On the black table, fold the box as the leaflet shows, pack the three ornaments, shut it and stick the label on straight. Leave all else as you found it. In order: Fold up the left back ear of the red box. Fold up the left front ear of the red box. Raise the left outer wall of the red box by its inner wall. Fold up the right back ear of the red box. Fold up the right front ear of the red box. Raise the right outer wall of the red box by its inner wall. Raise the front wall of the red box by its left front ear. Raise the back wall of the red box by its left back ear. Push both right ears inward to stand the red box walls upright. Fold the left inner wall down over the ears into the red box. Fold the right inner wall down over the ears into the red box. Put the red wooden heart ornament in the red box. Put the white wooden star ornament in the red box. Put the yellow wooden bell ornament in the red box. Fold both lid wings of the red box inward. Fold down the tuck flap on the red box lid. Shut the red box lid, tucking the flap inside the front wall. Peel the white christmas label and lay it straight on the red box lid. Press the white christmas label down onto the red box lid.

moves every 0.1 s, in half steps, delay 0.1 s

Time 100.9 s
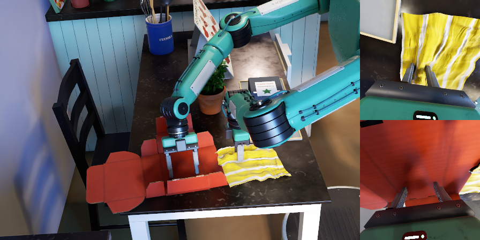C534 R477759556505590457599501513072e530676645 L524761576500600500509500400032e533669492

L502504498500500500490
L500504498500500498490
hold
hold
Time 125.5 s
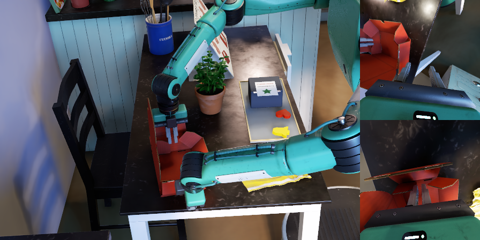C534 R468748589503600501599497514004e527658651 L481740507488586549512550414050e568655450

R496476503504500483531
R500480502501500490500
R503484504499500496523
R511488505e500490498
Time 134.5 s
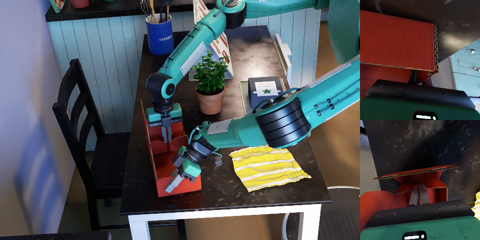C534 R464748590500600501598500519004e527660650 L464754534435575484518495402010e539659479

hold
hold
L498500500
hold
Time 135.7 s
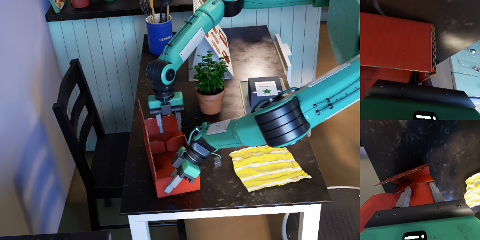C534 R468737592506600493600493495050e526651659 L463755534435574485518496402009e539660479

R501476508490534489500 L504546499
R500476512491534491500e499492524 L506546499
R498478512492534489500e501490518 L504548499
R494480515492534489500 L504546499
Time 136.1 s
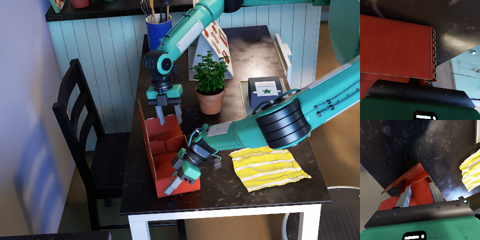C534 R469731594511598485594485470050e526649664 L463757534435574484519496402010e539661480

R490480516492534489500 L504540499
R488484518492534489500 L504526497
R488486518491534491500 L504512497
R489486520491534491500 L504510499
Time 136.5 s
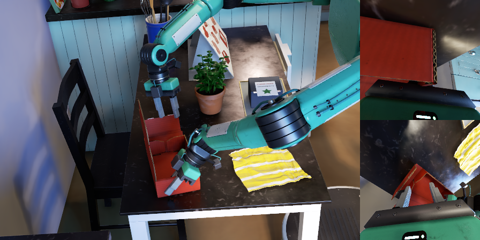C534 R467728597514596477584476450050e527649668 L463757534436575485519496402010e539661480

R491484521493534491500e501500522
R491488521493534491500e503498520
R489490522491534491500e503504520 Le489504520
R489494524490534489500e503508524
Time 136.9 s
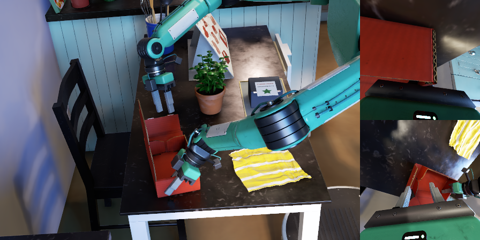C534 R464725601513594467566468432050e528648675 L463757534436575485519496402010e539661479

R489496526492534489500
R491498523493534491500
R489498524493534491500
R489500526490534489500
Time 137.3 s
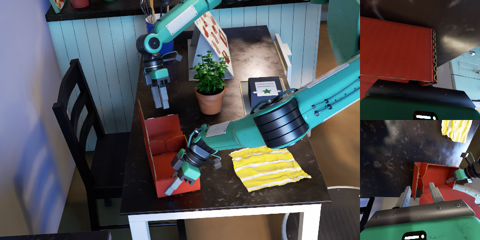C534 R462724606510590459544458420050e529649682 L463757534436575485519496402010e539660480

R490504528491532491500
R489514536493526493500
R490530542495520495500e504520518
R496562531e500536502
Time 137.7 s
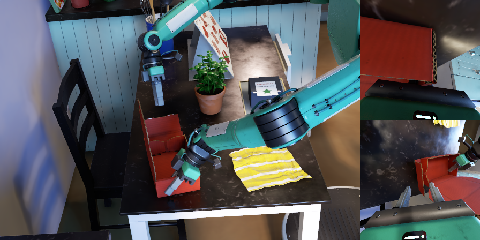C534 R459726614505587451519450415050e531652690 L463757534436575485519496402010e539660480

R506582513e499554492
R508560503500500500500e499542490
R502518500
hold
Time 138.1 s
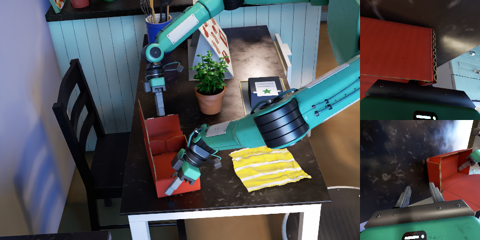C534 R459739617505586450516450415050e531659689 L463757534436576485519496402010e539660479

hold
R498518486500502500500
R496532468500504500500
R503514453
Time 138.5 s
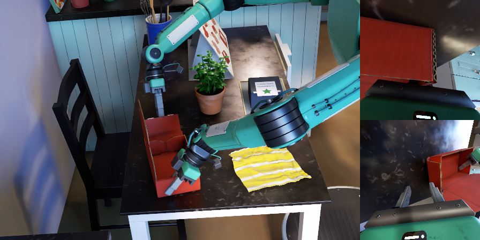C534 R458741616504586450516450415050e531660688 L463757534436576485519496402010e539660480

R509484446
R512476442e491482465
R514484439
R513494438
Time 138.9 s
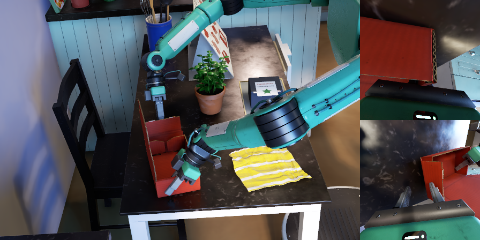C534 R459741604504586450515450415050e529660681 L463757534436576485519496402010e539660480

R513502438502500500500
R511510450506500501500
R509520462510500503500
R506530471509502507500
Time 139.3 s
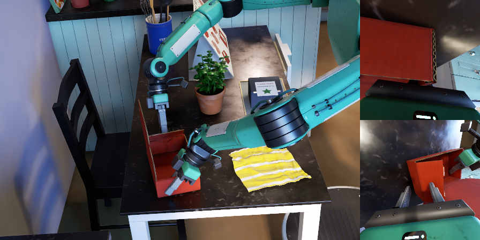C534 R462741590503588453515453413050e527659670 L463757534436576485518496402010e539660480

R506538473508506513500e498500468
R500534486513508522500
R492524497520510527497
R484518504523510531500e497468466
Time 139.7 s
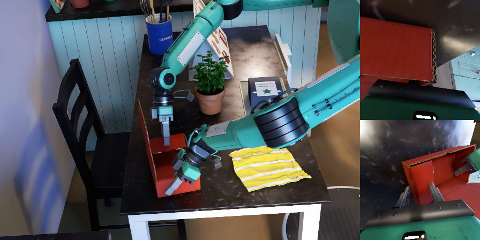C534 R462748585493591459516461409050e527657666 L463757534436576485519496402010e539660480

R480514505523508531495e497480464
R479512507521506531500e499488468
R479510507519506534492e500494470
R477510509517506536500e498506474
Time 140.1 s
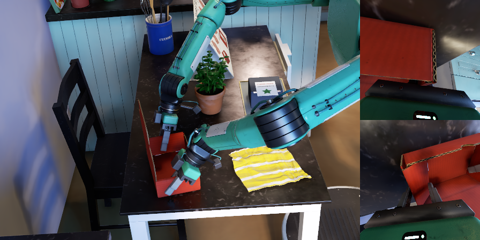C534 R458751585467592477518482403036e526650658 L463757534436576485519496402010e539660480

R473506510515504536491e499514482
R473506510515504536500e501528490 Le493510511
R473504510515502536490e502540500
R477506511514502530500e503546504
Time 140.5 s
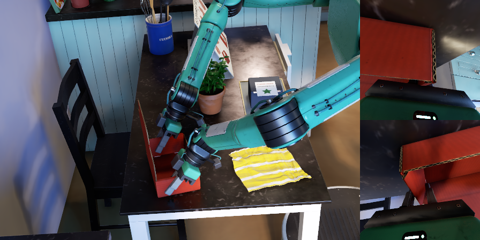C534 R454753586444582487518497402023e526654656 L463757535436576485519496402010e538660480

R480508513511502523490e502546502
R486508512508502513490e502532498
R489508510505504505490
R489508510505504503491
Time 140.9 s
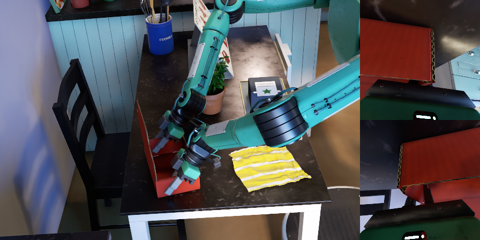C534 R452753587434575491519505402018e527659657 L463757534437576484520495402010e538660481

R489506508505504503491
R491506507
hold
hold
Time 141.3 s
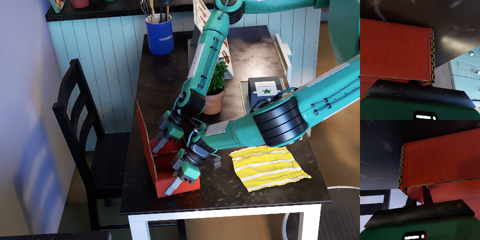C534 R451753587434575490520505402016e527659657 L463757534437576483520495402010e538660481

hold
hold
hold
hold
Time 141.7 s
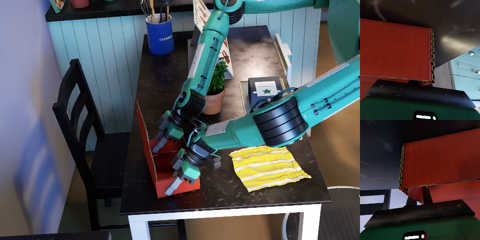C534 R451753587434575491520505402014e527659657 L463757534436575483520495402010e538660481

hold
hold
hold
R495504505
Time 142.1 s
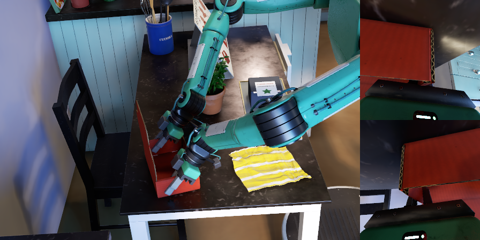C534 R451753587434575491519506402013e527659657 L463757534436575483520495402010e538660480

hold
hold
R495504505502504502490
hold
